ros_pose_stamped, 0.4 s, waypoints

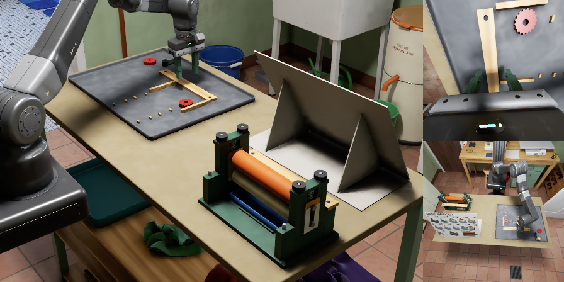R 711 243 61, -1 -1 -100, -100 -3 1, 53. Base. Camera -288 -1275 890, 50 70 -51, 81 -59 -1
pose: {position: {x: 0.7109, y: 0.2430, z: 0.0606}, orientation: {x: 0.718, y: -0.696, z: 0.001, w: 0.005}}
gripper: {position: 0.0529}
base: {forward: 0.0000, left: 0.0000, turn_left: 0.000}

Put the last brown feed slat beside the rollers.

pose: {position: {x: 0.7171, y: 0.2560, z: 0.0442}, orientation: {x: 0.718, y: -0.696, z: 0.001, w: 0.002}}
base: {forward: 0.0000, left: 0.0001, turn_left: 0.000}
